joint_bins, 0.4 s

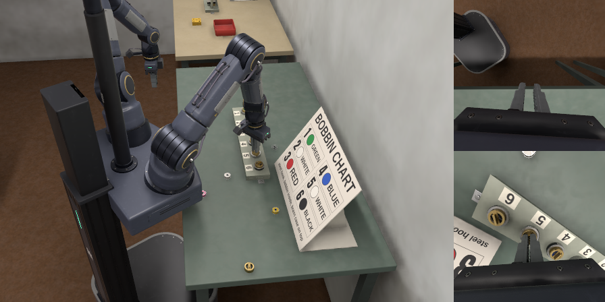R joints -17 52 -8 105 -33 26 32, 464 -101 61, 9 1 -100, -17 99 0, 3. L joints 43 12 10 121 -30 39 -46, 311 399 162, 0 0 -100, 58 82 0, 15. Torso joints 581. Base. Camera -406 -1085 1155, 46 61 -65, 80 -59 0

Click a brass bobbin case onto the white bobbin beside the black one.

136 132 137 115 135 147 118 0 128 128 128 128 128 128 128 35 128 128 128 128
